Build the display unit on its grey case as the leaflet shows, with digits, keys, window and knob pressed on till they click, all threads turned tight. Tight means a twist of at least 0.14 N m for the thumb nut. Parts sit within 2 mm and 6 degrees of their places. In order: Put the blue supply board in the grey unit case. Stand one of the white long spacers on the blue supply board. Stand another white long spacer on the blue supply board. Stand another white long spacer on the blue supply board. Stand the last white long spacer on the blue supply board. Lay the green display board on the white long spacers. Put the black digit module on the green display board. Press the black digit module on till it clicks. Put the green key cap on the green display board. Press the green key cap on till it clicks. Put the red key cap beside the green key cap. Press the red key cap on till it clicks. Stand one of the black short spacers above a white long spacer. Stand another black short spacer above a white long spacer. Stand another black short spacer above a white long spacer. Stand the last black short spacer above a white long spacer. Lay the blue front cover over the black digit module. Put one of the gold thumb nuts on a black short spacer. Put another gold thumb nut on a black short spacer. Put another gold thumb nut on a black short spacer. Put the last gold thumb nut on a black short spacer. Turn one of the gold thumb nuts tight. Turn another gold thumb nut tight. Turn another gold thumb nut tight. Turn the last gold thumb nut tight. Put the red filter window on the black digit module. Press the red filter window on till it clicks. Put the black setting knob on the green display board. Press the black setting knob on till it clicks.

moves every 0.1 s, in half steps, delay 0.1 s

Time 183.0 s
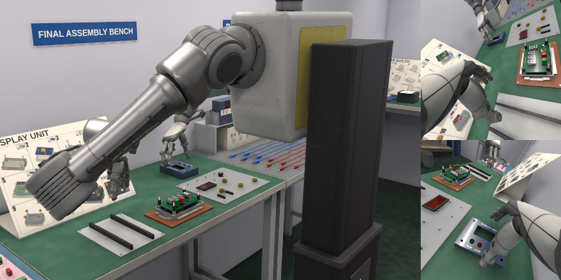C517 R466641655516598486433500426103t509492634i525611635m507612635r489544571e538556639 L430628549500600500498500400084t511499633i526399635m507399635r489457571e431578436

R503536496
R503524496t500503500i500497500m500498500
R505510497t501507500i500493500m500494500
Rt501509500i500491500m500491500
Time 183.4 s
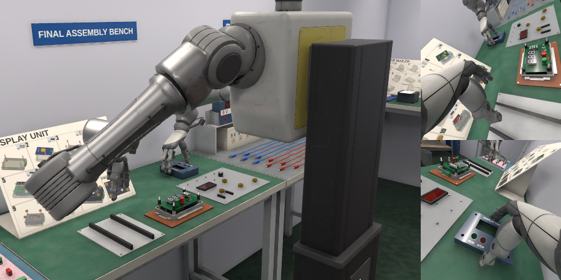C517 R466649655516598485433500426101t509493633i525609635m506610635r489544571e529560632 L430628549500600500498500400084t511499633i526399635m507399635r489457571e431578436

Rm500490500
Rt501506500i501494500m500494500
Rt500503500i500498500m500499500
Rt501513501i500494501m500496500r500500499
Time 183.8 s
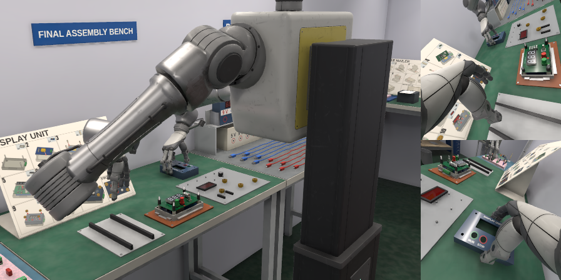C517 R466649655516598486433500426085t510500633i526601635m507602635r489544571e528560631 L430628549500600500498500400084t511499633i526399635m507399635r489457571e431578436

Rt501523500i499489501m500490500r500500497
Rt502530499i499484501m500486499
Rt501529499r500500497
Rt502529498i499484500m500485499r500500497
Rt502530498r500500497
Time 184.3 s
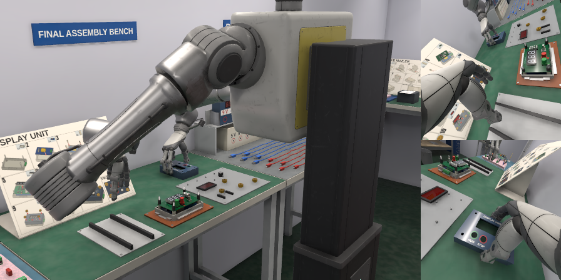C517 R466649655516598486433500426082t511502634i526600635m507601635r489544568e529560631 L430628549500600500498500400084t511499633i526399635m507399635r489457571e431578436

Rt502530498r500500497
Rt502530499m499486499r500501497
Rt502529499r500501497
R505492495t502529499i499485501r500501497
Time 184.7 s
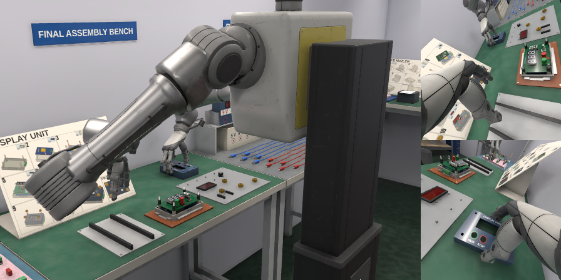C517 R466649655516598486433500426082t511502634i526600635m507600635r489544564e529560631 L430628549500600500498500400084t511499633i526399635m507399635r489457571e431578436

R505488495t502530498
R506480491500502502500t502530498r500501498e530490525
R505472483500508502500t502530498i499484500
R507468469500516500500t502530498r500501499
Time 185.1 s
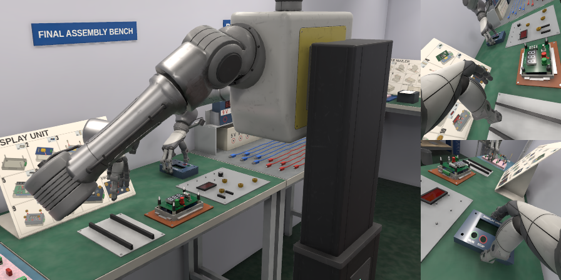C517 R466648654516598486432500426082t511502634i526600635m507600635r489545561e533559634 L430628549500600500498500400084t511499633i526399635m507399635r489457571e431578436

R510466453500524500500t502530498
R510468439500530500500t502530498m500486499
R510468429500536502500t502529498
R510472427500538502500t502529499i499485501
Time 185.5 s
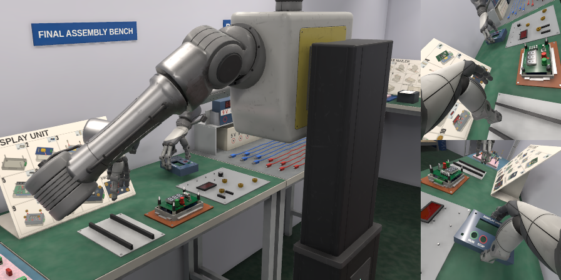C517 R467642646514598485422501437082t511502634i526600635m507600635r489546560e551555644 L430628549500600500498500400084t511499633i526399635m507399635r489457571e431578436

R510476429498536502500t502528499m499487499
R509480435498532502500t502528499
R508482440500530502500t502529498m499486499
R507484446500528502500t502530498i498484500e519478509
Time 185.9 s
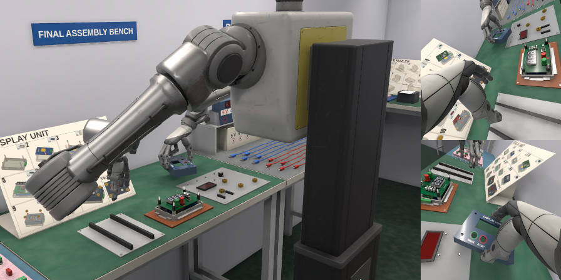C517 R468637632509598482409501459082t511502634i526600635m507600635r489546560e564549649 L430628549500600500498500400084t511499633i526399635m507399635r489457571e430578436

R507486448498524502500t502530498m500486499
R507488448498524500500t502530498
R509488449498524500500t502530498
R507488446500526500500t502530498
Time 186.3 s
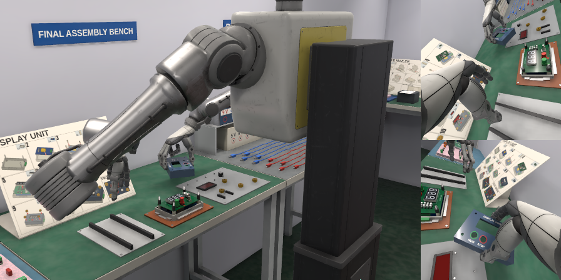C517 R469634621506598480403501476082t511502634i525600635m507600635r489546560e569547651 L430628549500600500498500400084t511499633i526399635m507399635r489457571e431578436

R507488444500528502500t502530498
R508488439500530502500t502530498
R509486431500534500500t502529498
R508484412500542500500t502529498
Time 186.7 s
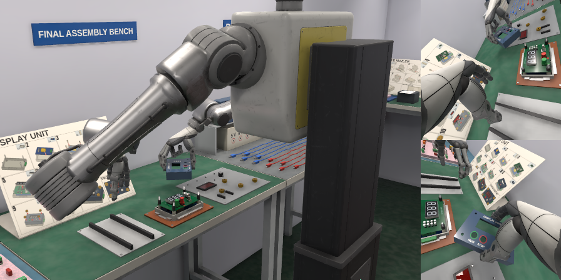C517 R470632610502598479400501496082t511502634i525600635m507600635r489546560e577559646 L430628549500600500498500400084t511499633i526399635m507399635r489457571e431578436

R509484396500552500500t502529498
R511484382502560500500t502529498
R512486376502562500500t502529498
R511490382500558500500t502529499e454610387
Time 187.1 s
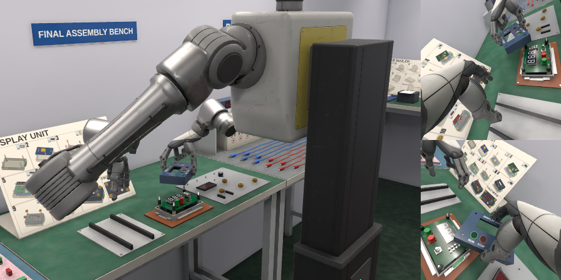C517 R472629590494598480405501531082t511502634i525600635m507601635r489546560e578582632 L430628549500600500498500400084t511499633i526399635m507399635r489457571e430578436

R510500392500552500500t502529499e450590388
R510510416502540500500t502529498i499485500
R507520448502524498500t502530498
R504522476500510498500t502530498
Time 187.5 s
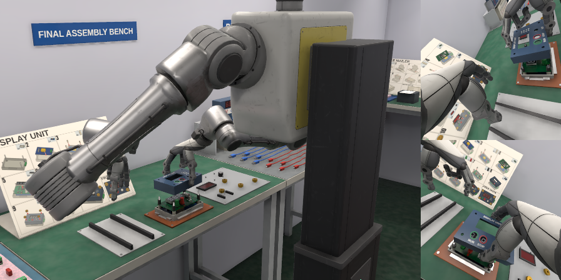C517 R473628569486598484423500564082t511502634i525600635m507600635r489546560e571601610 L430628549500600500498500400084t511499633i526399635m507399635r489457571e430578436

Rt502529499
Rt502529499
Rt502528499m499487499
R502498498t502529499
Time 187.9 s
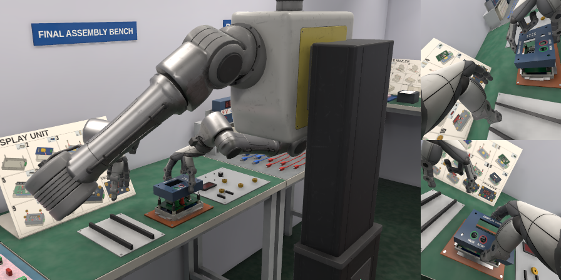C517 R474631566487598484426501567082t511502634i526600635m507600635r489546560e570604606 L430628549500600500498500400084t511499633i526399635m507399635r489457571e430578436

Rt502530499
Rt502530498m500486499
Rt502530498
Rt502530498
Rt502530498
Rt502530498
Rt502529499
Rt502529499
Rt502529499
R502500502t502530499
Rt503530498
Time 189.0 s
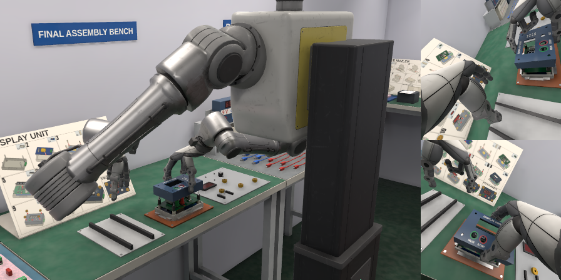C517 R473631566487598484426501567082t511502634i526600635m507600635r489546560e570604606 L430628549500600500498500400084t511499633i526399635m507399635r489457571e430578436

Rt503530498
Rt503530498
Rt503530498
Rt503530498
Rt503529499
Rt502528499m500487499
Rt502528499
Rt503528499
Rt503529499
Rt503529499
Rt503529499
R504502501t503530499
R506504501500500502500t503530498m499486499
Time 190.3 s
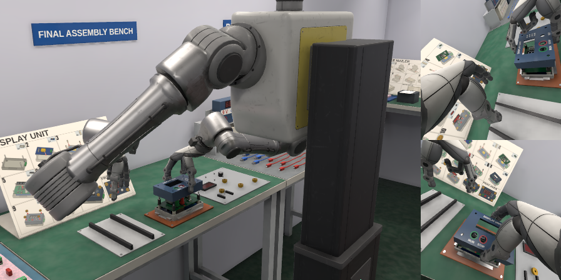C517 R473632566487598484426501567082t511502634i526600635m507600635r489546560e570604606 L430628549500600500498500400084t511499633i526399635m507399635r489457571e430578436

R506508501t503530498
R504510501t503530498
R504510501t503530498
R502510500t503529499i499484501
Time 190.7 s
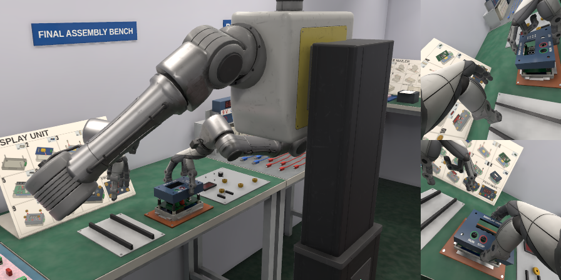C517 R474633567486598484426500567082t511502634i526600635m507600635r489546560e571604606 L430628549500600500498500400084t511499633i526399635m507399635r489457571e430578436

R502510498t503529499
R502510498t503528499i499485501
R502510500t503529498
R502510500t503530498i499484500
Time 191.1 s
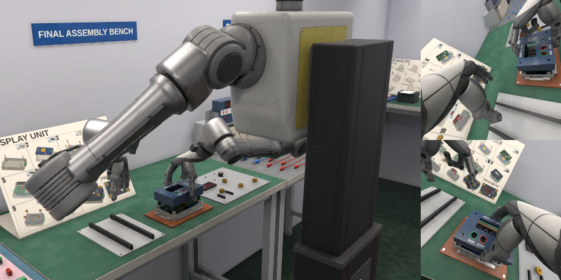C517 R474636566486598484426500567082t511502634i526600635m507600635r489546560e572604605 L430628549500600500498500400084t511499633i526399635m507399635r489457571e430578436

R504508501t503530498e499498504
R504508501t503530498e499498504
R502510500t503530498e500498502
R502510498t503529498
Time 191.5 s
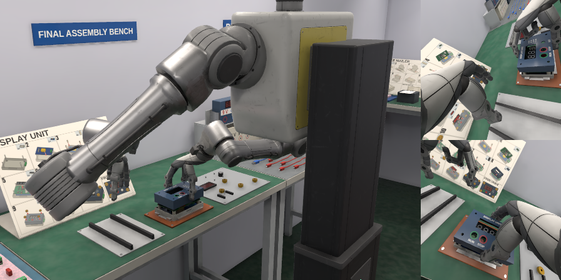C517 R474639567486598484426500567082t511502634i526600635m507600635r489546560e573604606 L430628549500600500498500400084t511499633i526399635m507399635r489457571e430578436

R502510498t503529499
R502510500t503529499
R502510500t503529499i498485500m500487499
R502508500t503530498m500486499
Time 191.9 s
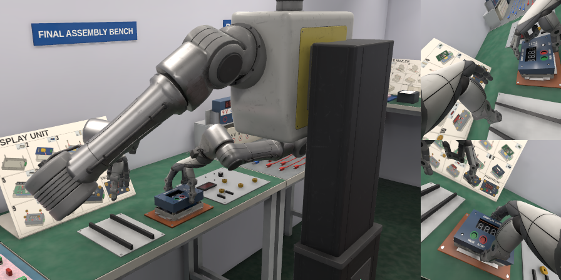C517 R474641567486598484426500567082t511502634i526600635m507600635r489546560e574604605 L430628549500600500498500400084t511499633i526399635m507399635r489457571e430578436

R504510501t503530498
R504508501t503530498
R502506500t503529499
Rt503529499
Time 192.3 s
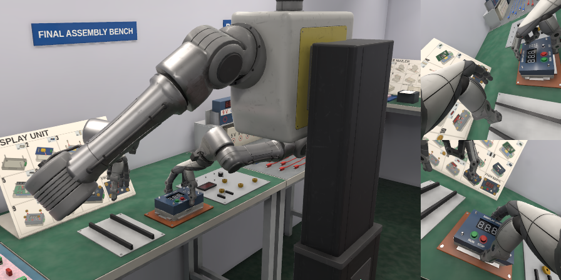C517 R474643567486598484426500567082t511502634i525600635m507600635r489546560e574605605 L430628549500600500498500400084t511499633i526399635m507399635r489457571e430578436

Rt503528499i499485501m500487500
Rt503528499
Rt502521500i499489501m500490500
Rt501507500i499496500m500496499
Rt500499500i499500500m500500499
Ri500501500
Rt500499500m500501500
Ri500501500
Rt500498500i500503500m500503501
Rt499494500i500505500m500506501r500499503
Ri500505500m500506500r500499506
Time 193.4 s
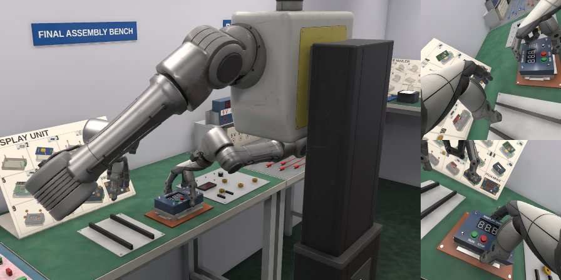C517 R474643567486598484426500567088t510499633i525603635m507603635r489546560e574605605 L430628549500600500498500400084t511499633i526399635m507399635r489457571e430578436

Rt500497500m500503500r500499506
R502496498m500500499r500499506
R502480498t500501500m500499500r500499505
R504462501i500499500r500499504
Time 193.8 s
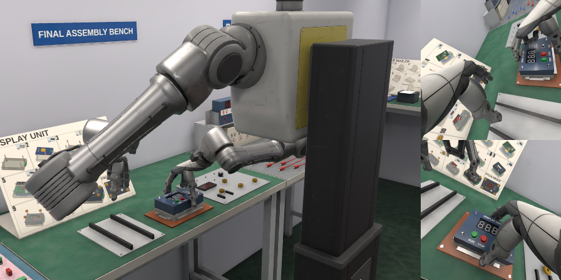C517 R474643566486598484426500567098t509494633i525608635m507608635r489545568e574605605 L430628549500600500498500400084t511499633i526399635m507399635r489457571e430578436

R505452505e486492514
R510452512t500503500i500497500m500498500e489488520
R523462532503500496500t501506500i500494500m500494500e509482530
R539478559505500495500t501509500i500492500m500491500e536474542
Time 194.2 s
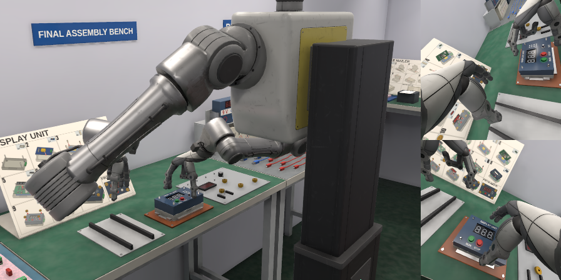C517 R475634567486598484426500567095t510495633i525606635m507607635r489544571e573604607 L430628549500600500498500400084t511499633i526399635m507399635r489457571e430578436

R558494589507500493500t502510500i500491500m500490500e565460557
R571504609509500493500t502510500i500490500m500490500e586448567
R578510618509500493500t502511500i500489500m500490500e596438567
R579514621510498491500t502511500i500489500m500489500e597430563
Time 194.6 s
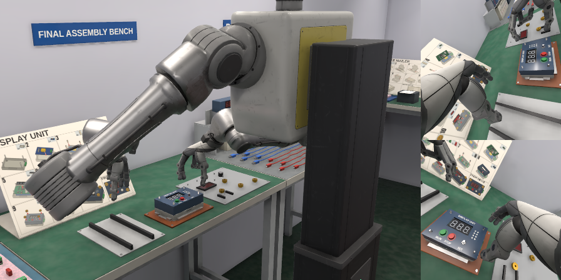C517 R485632584490599489426500567072t512507633i525595635m507595635r489544571e585596618 L430628549500600500498500400084t511499633i526399635m507399635r489457571e431578436

R579516621510498491500t502511501i500490500m500489500e594424554
R576518618510500491500t502510501i500490500m500489500e588422545
R571522611510500491500t501509500i500490500m500489500e575426535
R563522596509500493500t501509500i500490500m500493500e563438523
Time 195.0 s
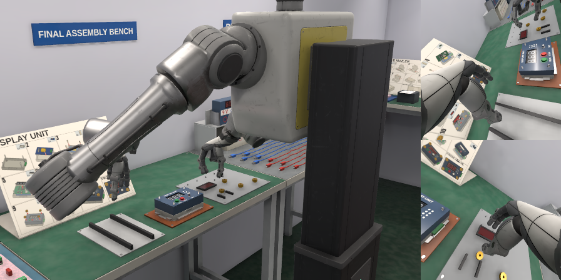C517 R501636609496600495425500566044t514521634i525581635m507581635r489544571e604581629 L430628549500600500498500400084t511499633i526399635m507399635r489457571e430578436

R547520569507500495500t500503500i500496500m500495500
R529514543t500503500i500497500m500496500
R513508518502500498500m500499500
R505502505t501510498i500494499m500496499r500500499
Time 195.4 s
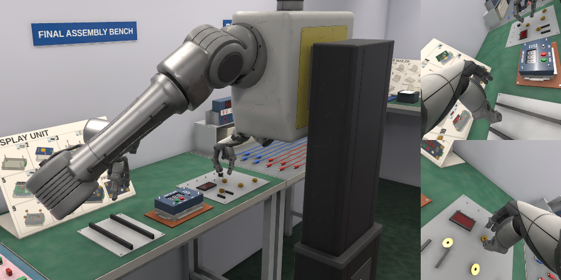C517 R512640626500600499425500566028t515528634i525572635m507572635r489544571e615571632 L430628549500600500498500400084t511499633i526399635m507399635r489457571e430578436

Rt500502500i500499500m500499500r500500501
Rt500506499i500498500m500496499r500500499
Rt499497501i500502501m500501501r500500501
hold
hold
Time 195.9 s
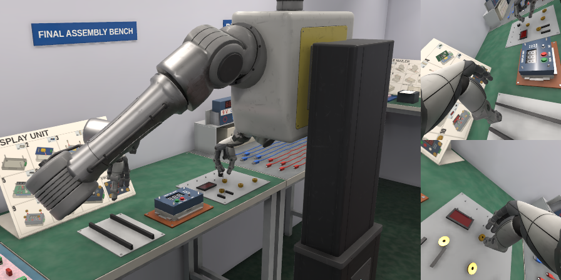C517 R512641626500600500425500566019t516534634i525570635m507569635r489544571e615571632 L430628549500600500498500400084t511499633i526399635m507399635r489457571e430578436

R499498496m500501500
hold
hold
hold
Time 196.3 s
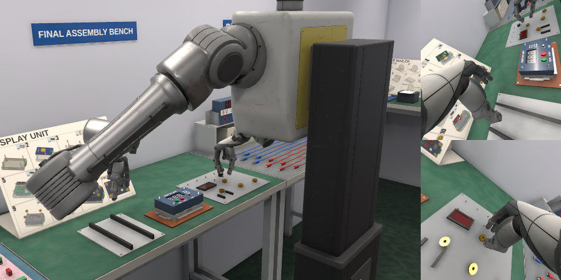C517 R512641626500600500425500566024t515531634i525571636m507571636r489544572e615571632 L430628549500600500498500400084t511499633i526399635m507399635r489457571e430578436

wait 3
R500508500
R502518500
R502530498500498502500
R502536498
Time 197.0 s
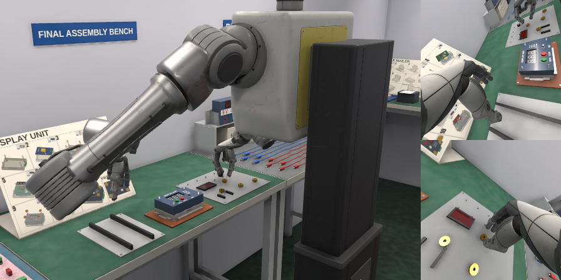C517 R512643626500600500425500566024t515531634i525571636m507571636r489544572e614572631 L430628549500600500498500400084t511499633i526399635m507399635r489457571e430578436

R502534498
R500522498t500502500i500497500m500498500
R500510498t501505500i500494500m500494500
Rt501505500i500494500
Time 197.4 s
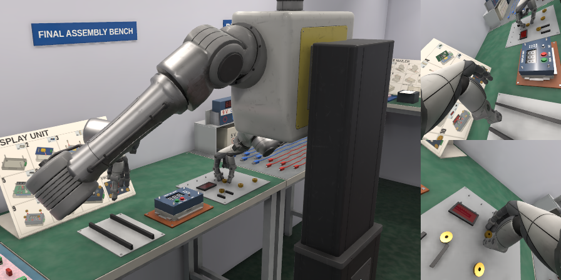C517 R511650626499600500424500565020t516533634i525568636m507569636r489544572e615575629 L430628549500600500498500400084t511499633i526399635m507399635r489457571e430578436

Rt501505500i500494500m500494500
Rt500500499i500494500m500494500
Rt500503499i500497499m500499499
Rt501508498i499497498m500498498r500500498
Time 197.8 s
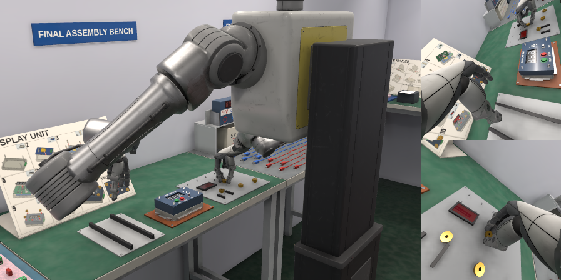C517 R511649626499600500424500566014t516533634i526563636m507564636r489544572e615576629 L430628549500600500498500400084t511499633i526399635m507399635r489457571e430578436

Rt502514497i499497498m499497498r500500497
Rt501513496i499495498m499496498r500500497
Rt501512497i499493498m500495498r500500497
Rt501510497m500494498r500500497
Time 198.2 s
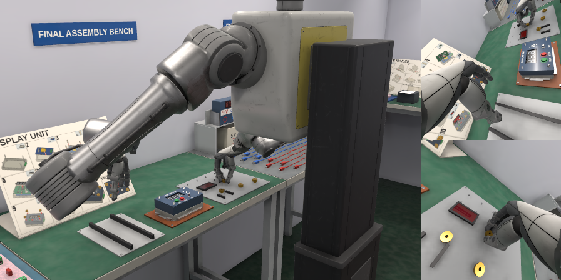C517 R512650626499600500424500566011t516537634i526564636m506565635r489544568e615576629 L430628549500600500498500400084t511499633i526399635m507399635r489457571e430578436

Rt500510497r500500497
Rt501510497r500500497
R500496498t501510497r500501497
R497486495t500510497r500501497
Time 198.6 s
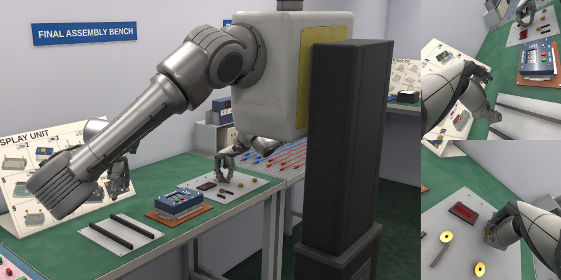C517 R512650626499600500424500566011t516537634i526563636m506564635r489544564e615576629 L430628549500600500498500400084t511499633i526399635m507399635r489457571e430578436

R492474487t500510497r500501497e486494512
R473466465t500510497r500501498
R453462442t500510497
R436462419t500511497r500501499
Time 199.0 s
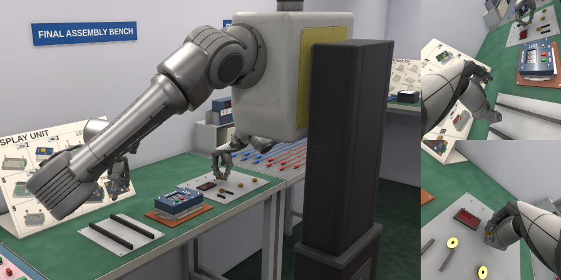C517 R506644619499600500425499566011t516537634i526563636m506564635r489546561e609578630 L431628549500600500498500400084t511499633i526399635m507399635r489457571e430578436

R426462407500500498500t500511497e404558482
R423464402t500511497e390558476
R421466402t500511497e384554469
R423470402t500511497e383552458
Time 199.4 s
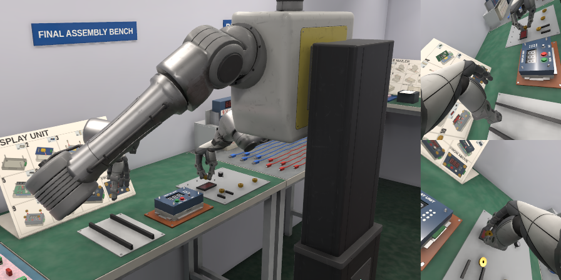C517 R493637603500600500425500566011t516537634i526563636m506564635r489546560e594587626 L430628549500600500498500400084t511499633i526399635m507399635r489457571e430578436

R423470402t500511497e380546452
R423472402t500511497e379538446
R421476402t500511497e380530440
R421480402t500511497e385522434
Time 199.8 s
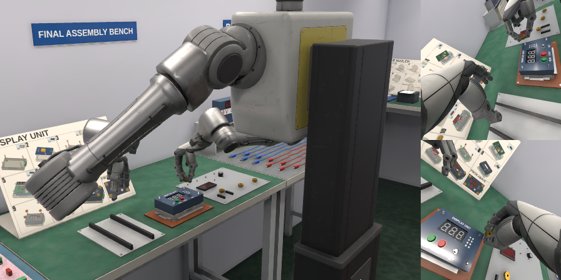C517 R476632582500600500425500566011t516537634i526563636m506564635r489546560e570597616 L430628549500600500498500400084t511499633i526399635m507399635r489457571e430578436

R425484404t500511497e394514432
R436494419t500511497e415508439
R452506437t500511497e439504449
R474522463t500511497e471504469
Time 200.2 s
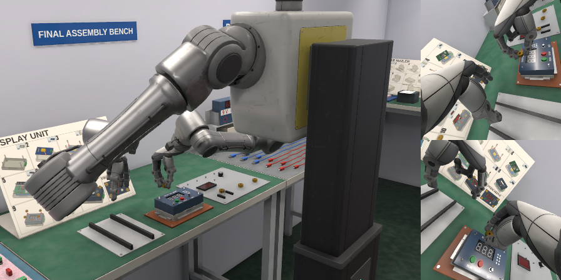C517 R461630564501600500425500566011t516537634i526563636m506564635r489546560e549600603 L430628549500600500498500400084t511499633i526399635m507399635r489457571e430578436

R490528484t500511497e492504485
R501520496t500511497e503504496
Rt500511497
Rt500511497
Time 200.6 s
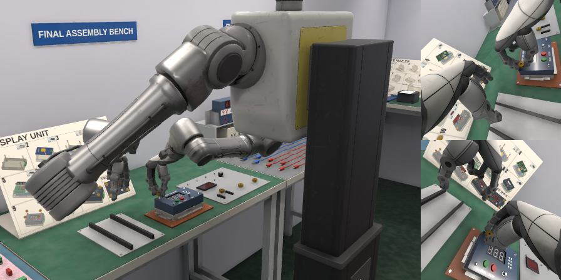C517 R458634561500600500425500566011t516537634i526563636m506564635r489546560e545601598 L430628549500600500498500400084t511499633i526399635m507399635r489457571e430578437

Rt499511497
Rt499511497
Rt499511497
R504498503t499511497
Rt499511496
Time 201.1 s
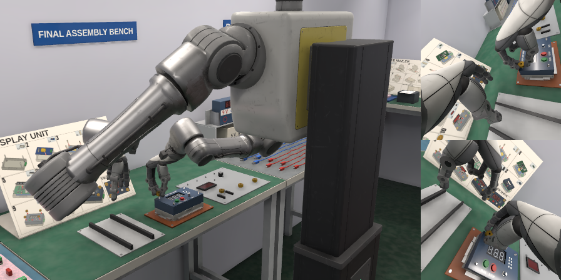C517 R458634561500600500425500566011t516536634i526563636m506564635r489546560e545601598 L430628549500600500498500400084t511499633i526399635m507399635r489457571e430578436

R504498503t499511496
Rt499511497
Rt499511497
Rt499511497
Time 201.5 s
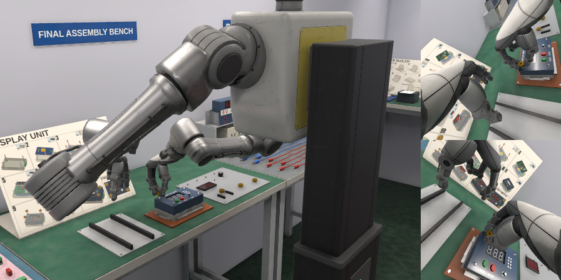C517 R458634561500600500425500566011t516536634i526563636m506564635r489546560e546601599 L430628549500600500498500400084t511499633i526399635m507399635r489457571e430578436

Rt499511497
Rt499511497
Rt499511497
Rt499511497
Rt499511497
Rt499511497
Rt499511497
Rt499511496
R502500500t499511496
R502502500t499511497
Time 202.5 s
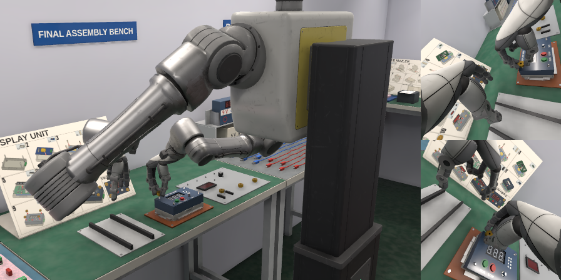C517 R458634561500600500425500566011t516537634i526563636m506564635r489546560e546601599 L430628549500600500498500400084t511499633i526399635m507399635r489457571e430578436

R502504498t498511497
R502506498t498511497
R502506500t498511497
R502504500t498511497
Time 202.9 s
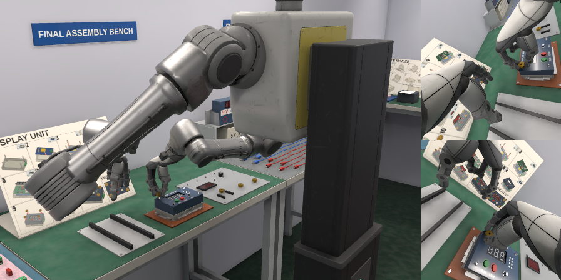C517 R458635561500600500425500566011t516536634i526563636m506564635r489546560e546601598 L430628549500600500498500400084t511499633i526399635m507399635r489457571e430578436

R504502501t498511497
Rt498511496
Rt498511496
Rt498511497
Rt499505499i499497499m500497499
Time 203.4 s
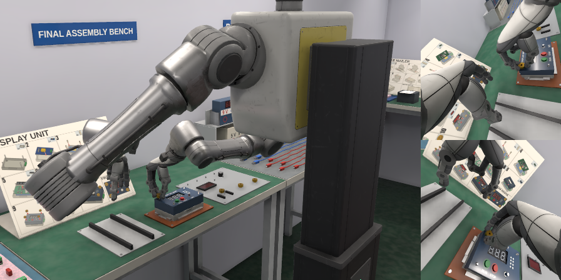C517 R458636561500600500425500566012t516536634i526563636m506564636r489546560e546602598 L430628549500600500498500400084t511499633i526399635m507399635r489457571e430578436

Rt500500501i500500501m500499500
Rt500499500i500501500m500501500
hold
Rt500500499i500501499m500501499
Rt500499500i500501500m500502500
Rt499496500i500505500m500505500
R502498500i500505500
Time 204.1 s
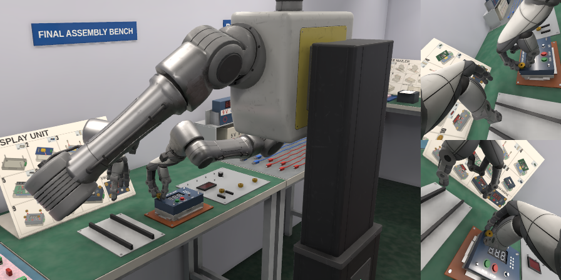C517 R458636561500600500425500566016t516534634i526566636m506567635r489546560e546602598 L430628549500600500498500400084t511499633i526399635m507399635r489457571e430578436

Rt500498500r500499502
Rr500498505
R502490500t500499500i500501500m500501500r500499506
R504478501r500499506
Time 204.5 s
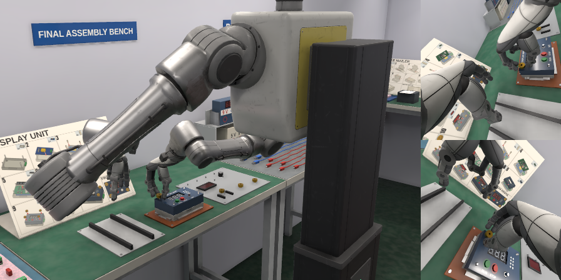C517 R458636561500600500425500566023t515531634i526570636m506571635r489545565e546602598 L430628549500600500498500400084t511499633i526399635m507399635r489457571e430578436

R513470508500498500500r500499506
R527472519500492500500
R550480539500484500500e545486556
R575488559500476500500r500500501e579476584
